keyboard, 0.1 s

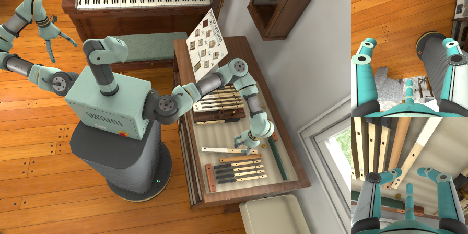R 417 997 365, 0 100 0, 3 0 100, 39, tips 0 -27 147, 24 14 147, -24 14 146. L -581 782 814, 0 100 0, 91 0 42, 142, tips 0 82 147, 71 -41 147, -71 -41 147. Base. Camera 1082, 4 88 47, 100 -5 0

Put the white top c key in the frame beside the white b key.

R> f8 s1
